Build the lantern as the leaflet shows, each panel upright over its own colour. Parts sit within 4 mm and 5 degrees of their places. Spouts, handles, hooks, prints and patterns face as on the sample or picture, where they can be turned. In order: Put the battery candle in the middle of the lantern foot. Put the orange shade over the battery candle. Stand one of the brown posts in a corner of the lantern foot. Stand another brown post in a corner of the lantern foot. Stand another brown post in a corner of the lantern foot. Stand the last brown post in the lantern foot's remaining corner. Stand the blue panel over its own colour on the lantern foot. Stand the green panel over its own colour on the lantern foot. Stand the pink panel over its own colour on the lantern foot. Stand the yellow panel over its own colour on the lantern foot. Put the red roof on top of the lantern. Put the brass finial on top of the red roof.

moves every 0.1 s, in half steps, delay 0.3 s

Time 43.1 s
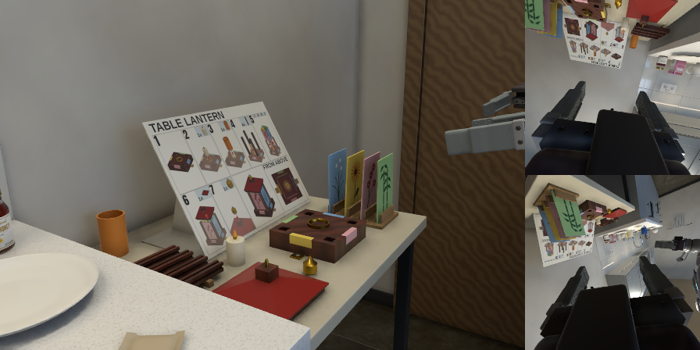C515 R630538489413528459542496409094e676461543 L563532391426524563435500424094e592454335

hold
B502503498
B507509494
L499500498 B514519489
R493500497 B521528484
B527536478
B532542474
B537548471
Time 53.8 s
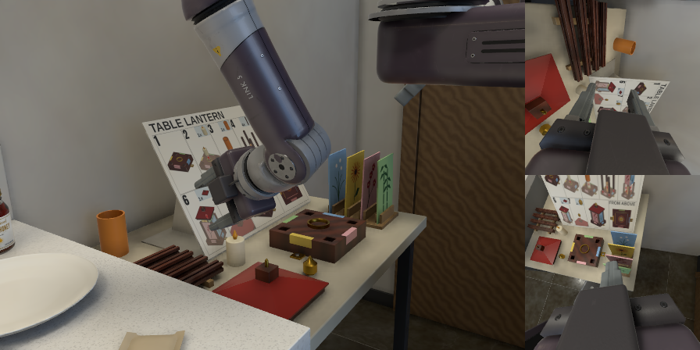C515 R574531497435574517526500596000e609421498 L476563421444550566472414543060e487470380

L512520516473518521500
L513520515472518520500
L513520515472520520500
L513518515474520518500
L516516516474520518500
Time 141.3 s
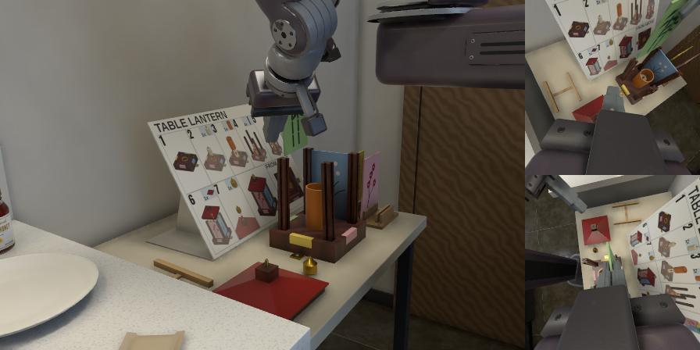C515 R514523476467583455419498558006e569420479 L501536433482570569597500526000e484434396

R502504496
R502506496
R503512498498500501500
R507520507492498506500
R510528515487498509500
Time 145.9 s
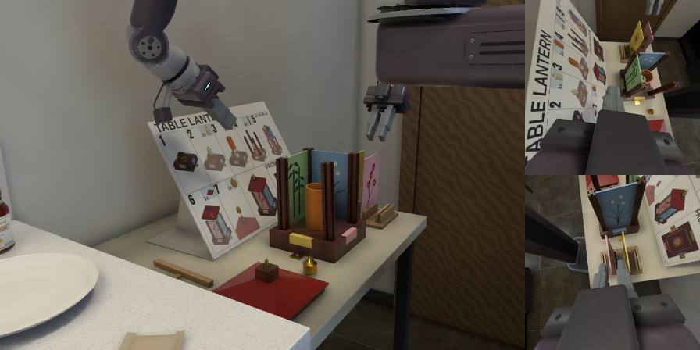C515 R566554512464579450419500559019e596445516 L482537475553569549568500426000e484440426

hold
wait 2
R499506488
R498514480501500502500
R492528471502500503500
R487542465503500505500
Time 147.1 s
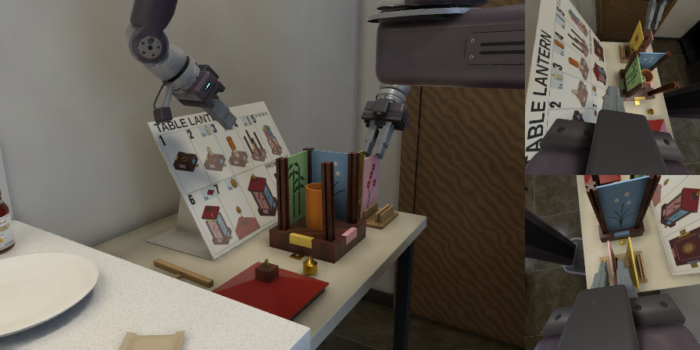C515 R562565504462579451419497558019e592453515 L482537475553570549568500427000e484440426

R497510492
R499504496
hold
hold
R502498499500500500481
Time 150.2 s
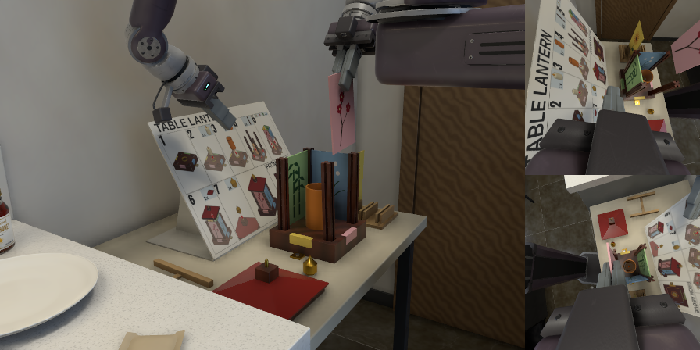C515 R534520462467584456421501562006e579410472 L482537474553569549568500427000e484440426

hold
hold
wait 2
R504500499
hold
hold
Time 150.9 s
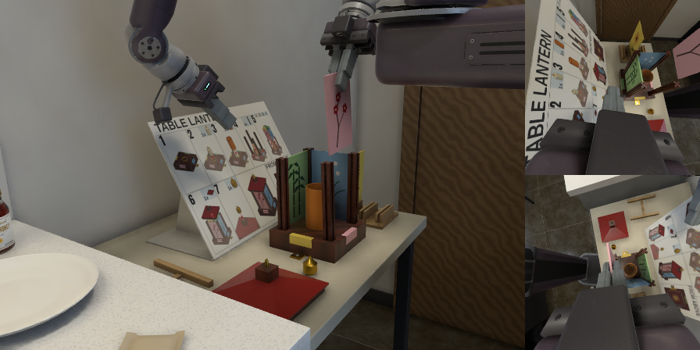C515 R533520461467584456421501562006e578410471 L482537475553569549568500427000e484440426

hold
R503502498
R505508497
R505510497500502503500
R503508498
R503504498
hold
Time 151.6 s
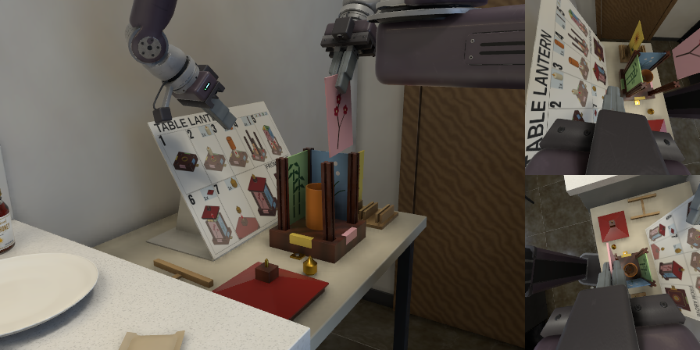C515 R533522461467584456421501562006e578411472 L482537475553569549568500427000e484440426

hold
hold
R502500499
R502504499
R504506499
R504508499
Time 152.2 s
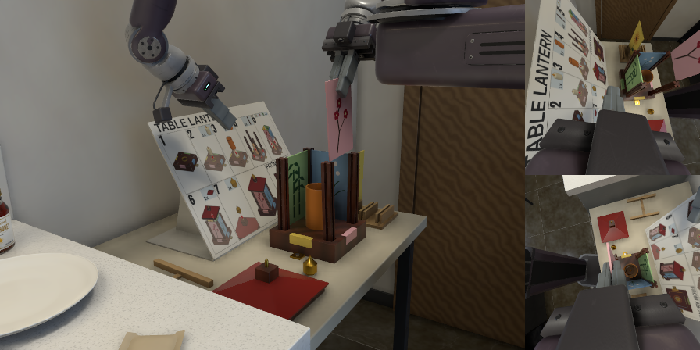C515 R533523460466583456422501562006e577412472 L482537475553569549568500427000e484440426

R500506497
R499504496
R500506497
R504512499
R509520506496500505500
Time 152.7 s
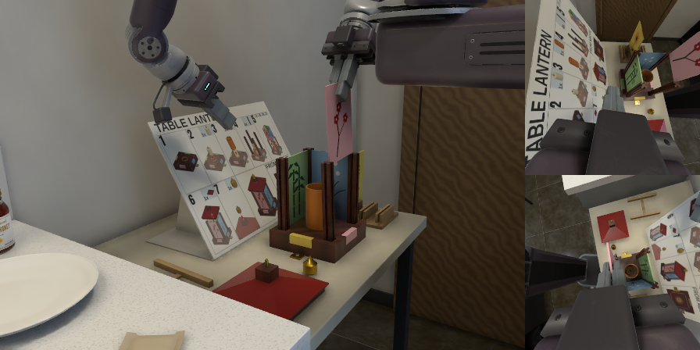C515 R533525460466583456422501562006e576413472 L482537475553569549568500427000e484440426

R514528512492500510500
R511536509493500507500
R508544504497498502500
R506562501500498503500
R507582500500498503500
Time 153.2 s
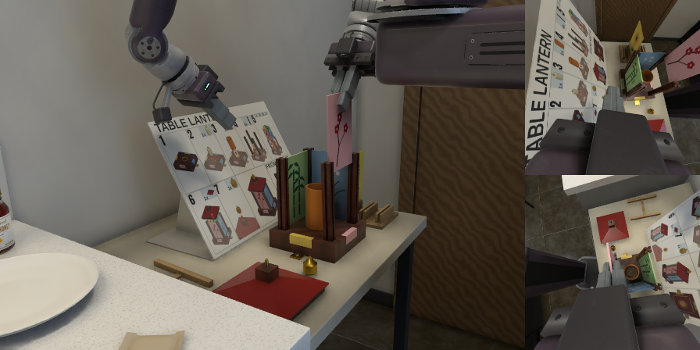C515 R534532461463580453421500562006e574420477 L482537475553569549568500427000e484440426

R507592500501498502500
R507588500501496502500
R507576500
R506556501
R504534499503500500500
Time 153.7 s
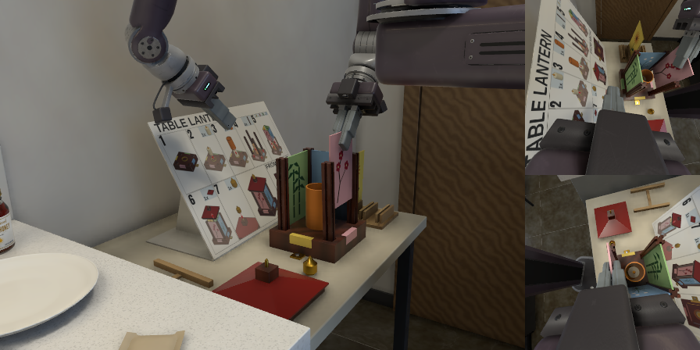C515 R535553461464579450419500559006e566440484 L482537475553569549568500427000e484440426

R503516500
R503504500
hold
hold
R502500499500500500522
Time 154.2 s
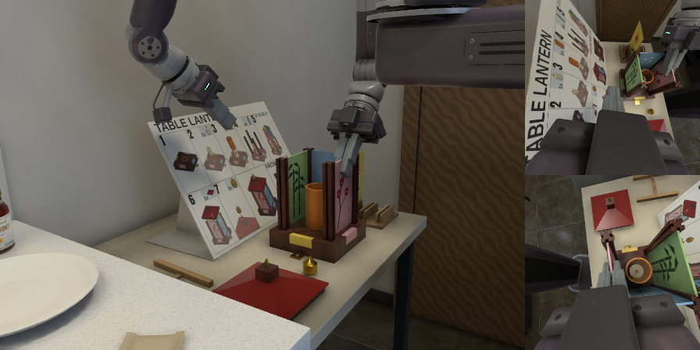C515 R535562462463579451419499559006e564448485 L482537475553569549568500427000e484440426

hold
hold
hold
R504494499
R506486501
R505470504
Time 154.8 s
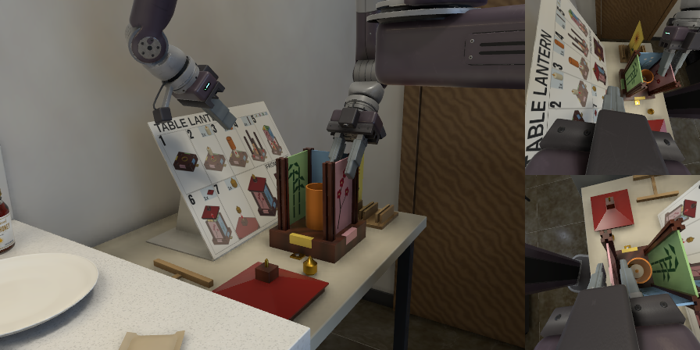C515 R535562462463579451419499559028e564448485 L482537475553569549568500427000e484440426

R506454505
R509444509
R509442513
R515450528498498501491
R523466550
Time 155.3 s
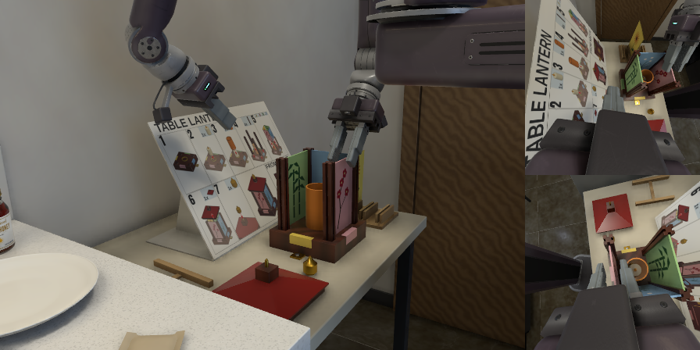C515 R536553463463579451419499559028e567440485 L482537475553569549568500426000e484440426

R531482571
R535494588499500498500
R538498596
R539500597
R538506596
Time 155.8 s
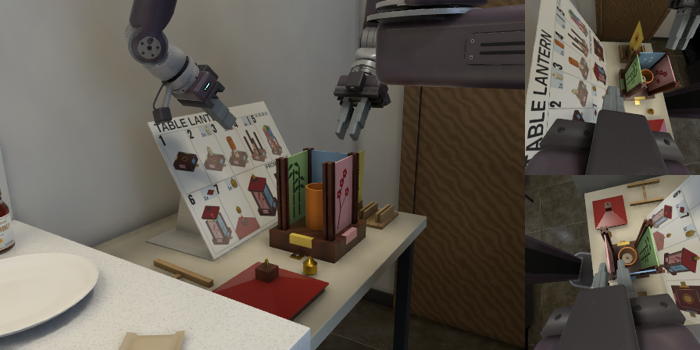C515 R543545478463579450419499558019e576433494 L482537475553569549568500427000e484440426

R540514594500500500500
R536526589
R533536585500500500500
R527534566
R519526545
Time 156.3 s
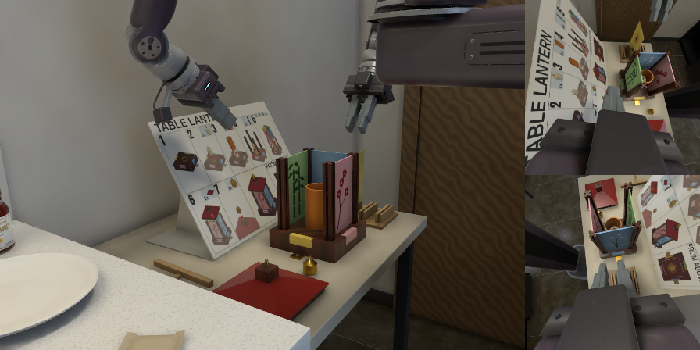C515 R553548504464579450419500559019e587439509 L482537475553569549568500427000e484440426

R512514524
R506506508
hold
hold
hold
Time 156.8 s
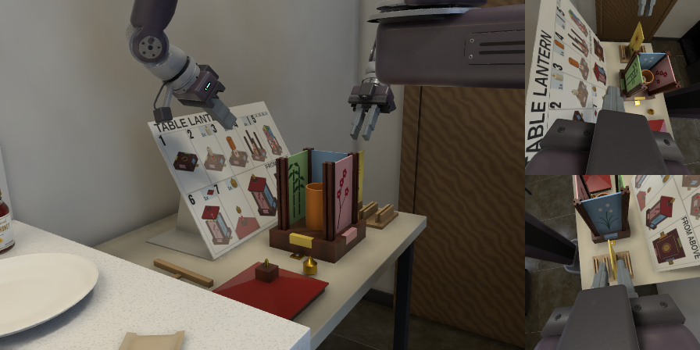C515 R557554515464579450419500559019e591447515 L482537475553570549568500427000e484440426

hold
hold
R499498498
hold
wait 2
R501506494
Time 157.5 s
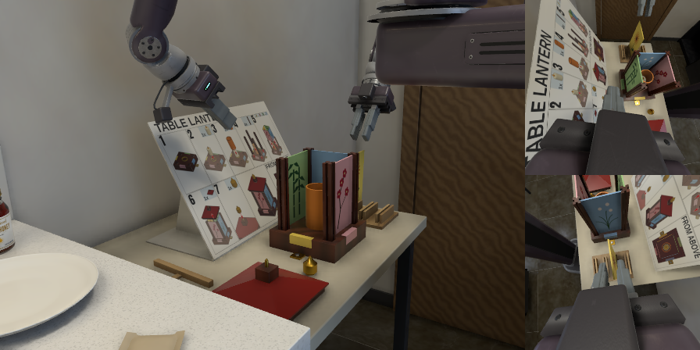C515 R557554515464579450419500559019e591447515 L482537475553569549568500427000e484440426

R498516490501500502500
R493532483502500503500
R491544477502500503500
R491544477
R492538481502500503500
R493530483
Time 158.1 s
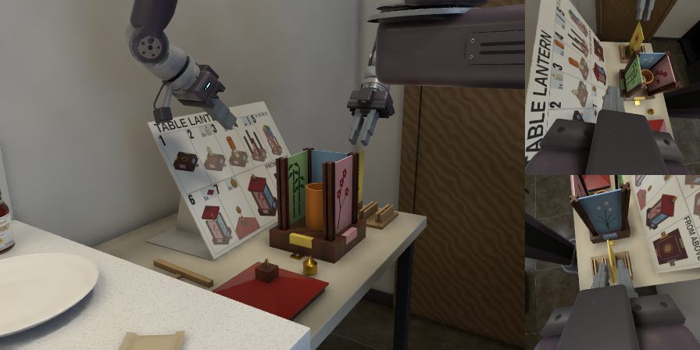C515 R556559513463579451419498558019e589452515 L482537475553570549568500427000e484440426

R495524486
R497514492
R497508495
hold
hold
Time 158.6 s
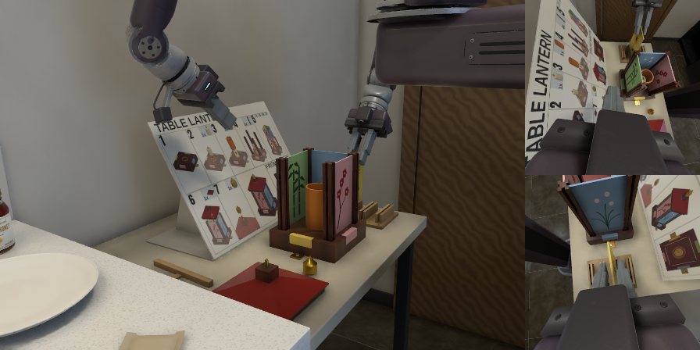C515 R553568508462578451419496558019e587459514 L482537475553570549568500427000e484440426

R502498499500500500481
hold
hold
hold
R502496499
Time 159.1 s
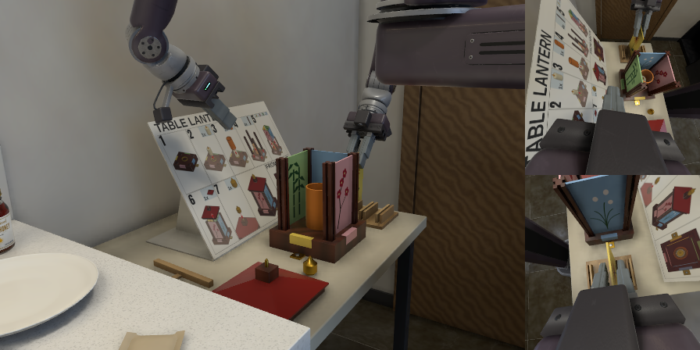C515 R553569508462578451419497558006e586460514 L482537475553569549568500427000e484440426

R502488499
R503476498
R502460496
R500444497500502500500
R499434488500510500500
R498432477500518500500
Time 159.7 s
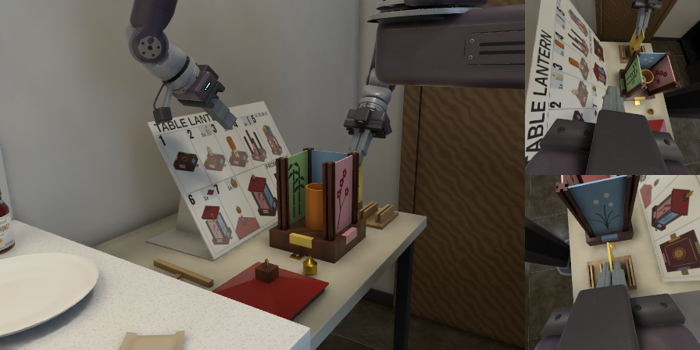C515 R553566508462579451419496558006e587455514 L482537475553569549568500427000e484440426

R499434467500528497500
R498436460500534497500
R498438455499538498500
R498438455499538498500
R499438457499538498500
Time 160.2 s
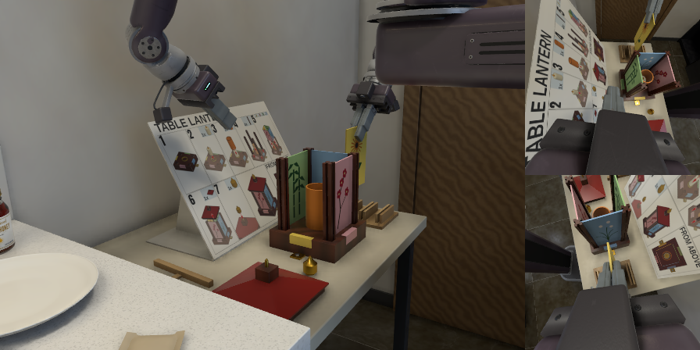C515 R552549503455580460430496571006e589435506 L482537475553569549568500426000e484440426

R499438457500538497500
R499440457500538497500
R500440458499538498500
R496442459499538498500
R488450459499538498500
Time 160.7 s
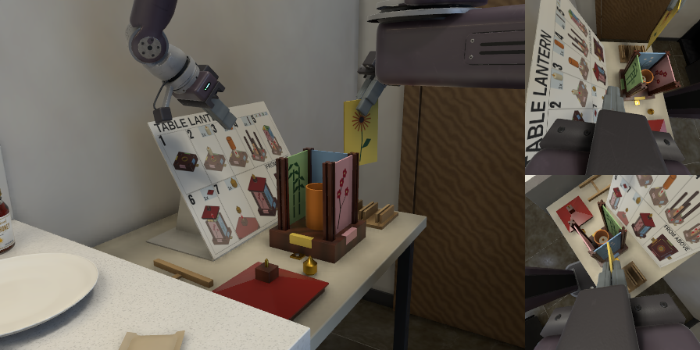C515 R551533491445581478460497591006e592417489 L482537475553569549568500426000e484440426

R473466462502538499500
R459482466502538499500
R445492468499538498500
R438496468499540498500
R438500468500540497500
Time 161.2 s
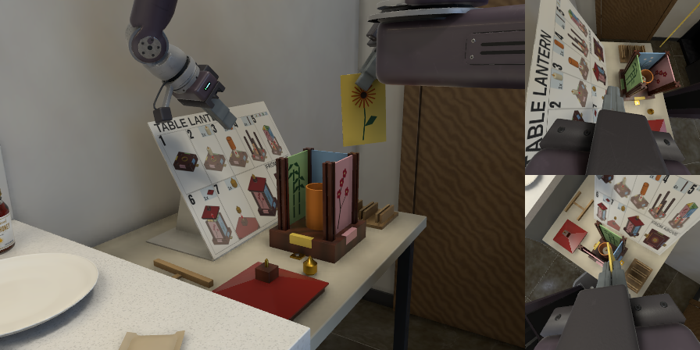C515 R546520480442581499494497600006e594407467 L482537475553569549568500426000e484440426

R440498467502540499500
R440498467500540500500
R441498465497540500500
R443498467499538498500
R446498469500536500500
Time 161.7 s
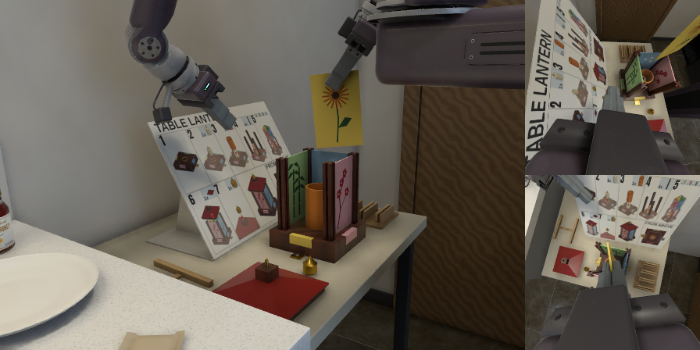C515 R529520471447582519530497595006e586409453 L482537475553569549568500427000e484440426

R461500476500528500500
R478498486500518500500
R494498495
hold
hold
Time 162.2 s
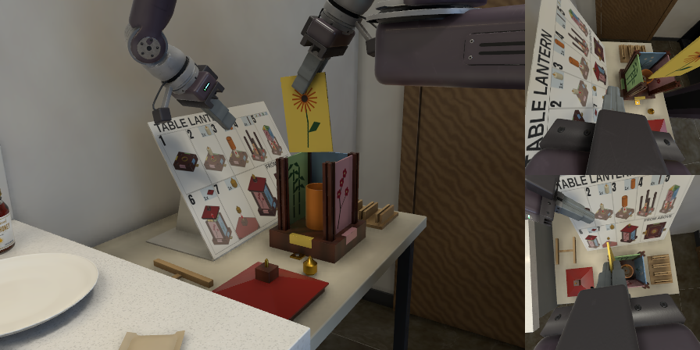C515 R515520463455583533557498582006e572411444 L482537474553569549568500427000e484440426

hold
R502498499500502500500
hold
R503500498
R504502495500500503500
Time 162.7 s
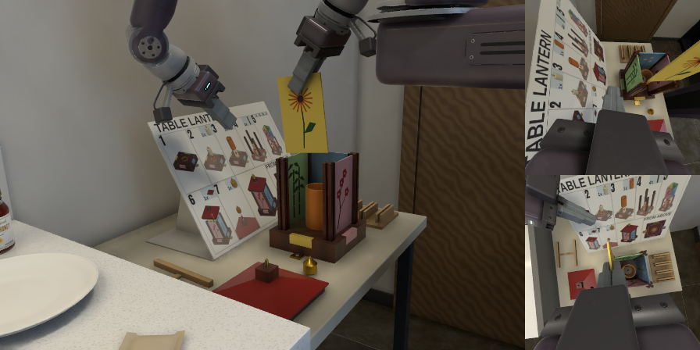C515 R514520463456583534559498581006e571411444 L482537475553569549568500427000e484440426

R503506493501500504500
R501508492501502504500
R501506492
R502502496501500502500
hold
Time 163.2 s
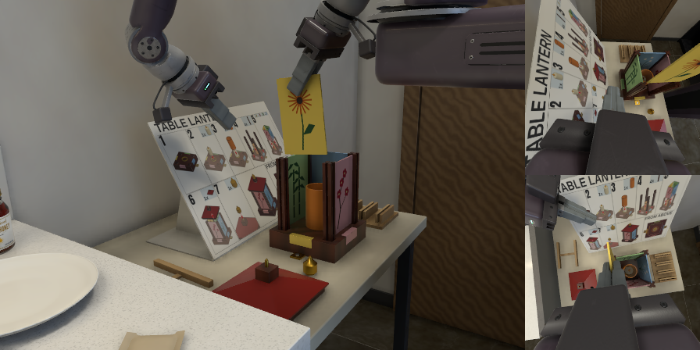C515 R514521462455582535559499580006e571412443 L482537475553569549568500427000e484440426

hold
hold
hold
R504498499
R506498501
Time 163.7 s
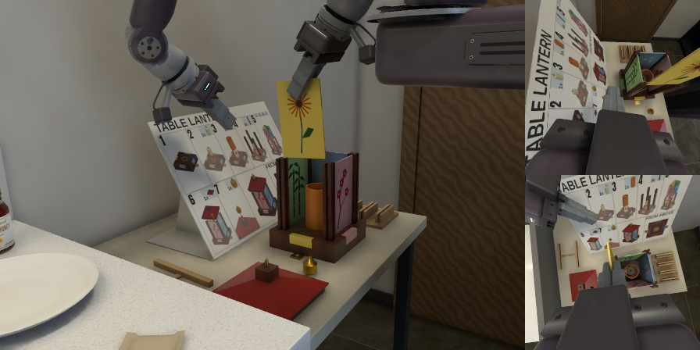C515 R514522461454582535560499580006e571413442 L482537475553569549568500427000e484440426

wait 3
R504500499
R506504498
R503506498
R503508498
R503506500
